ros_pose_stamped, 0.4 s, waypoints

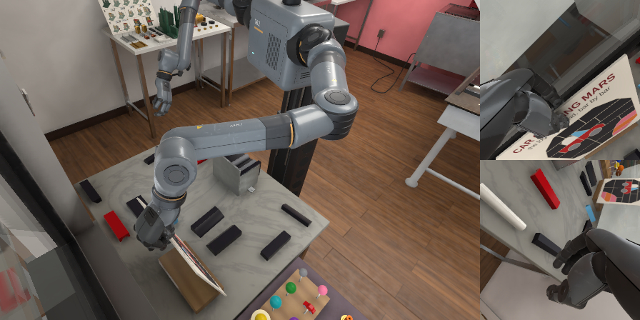R 489 -255 158, 53 -20 -82, 1 97 -23, 27, tips 17 25 123, 26 69 125, 6 69 125, -13 40 67. L 644 444 289, -30 -6 -95, -93 -19 31, 0, tips 17 -40 123, 24 -55 124, 6 -54 124, -14 -43 56. Base. Camera 682 801 854, -37 -62 -69, -88 47 6
right_pose: {position: {x: 0.4893, y: -0.2550, z: 0.1583}, orientation: {x: -0.027, y: 0.954, z: -0.114, w: 0.276}}
right_gripper: {position: 0.0275}
right_thumb: {thumb_x: 0.0167, thumb_y: 0.0248, thumb_z: 0.1234}
right_index: {index_x: 0.0255, index_y: 0.0689, index_z: 0.1249}
right_middle: {middle_x: 0.0056, middle_y: 0.0686, middle_z: 0.1245}
right_ring: {ring_x: -0.0131, ring_y: 0.0404, ring_z: 0.0667}
left_pose: {position: {x: 0.6445, y: 0.4436, z: 0.2894}, orientation: {x: 0.765, y: -0.625, z: -0.100, w: 0.120}}
left_gripper: {position: 0.0000}
left_thumb: {thumb_x: 0.0166, thumb_y: -0.0398, thumb_z: 0.1234}
left_index: {index_x: 0.0242, index_y: -0.0546, index_z: 0.1243}
left_middle: {middle_x: 0.0056, middle_y: -0.0539, middle_z: 0.1243}
left_ring: {ring_x: -0.0136, ring_y: -0.0433, ring_z: 0.0562}
base: {forward: 0.0000, left: 0.0000, turn_left: 0.000}

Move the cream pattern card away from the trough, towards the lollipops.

right_pose: {position: {x: 0.4888, y: -0.2553, z: 0.1585}, orientation: {x: -0.027, y: 0.954, z: -0.114, w: 0.276}}
right_gripper: {position: 0.0280}
right_thumb: {thumb_x: 0.0168, thumb_y: 0.0245, thumb_z: 0.1235}
right_index: {index_x: 0.0250, index_y: 0.0691, index_z: 0.1249}
right_middle: {middle_x: 0.0056, middle_y: 0.0689, middle_z: 0.1246}
left_pose: {position: {x: 0.6468, y: 0.4442, z: 0.2895}, orientation: {x: 0.765, y: -0.625, z: -0.100, w: 0.118}}
left_thumb: {thumb_x: 0.0171, thumb_y: -0.0474, thumb_z: 0.1209}
left_index: {index_x: 0.0237, index_y: -0.0501, index_z: 0.1228}
left_middle: {middle_x: 0.0056, middle_y: -0.0504, middle_z: 0.1229}
left_ring: {ring_x: -0.0135, ring_y: -0.0433, ring_z: 0.0561}
base: {forward: -0.0001, left: 0.0000, turn_left: 0.000}
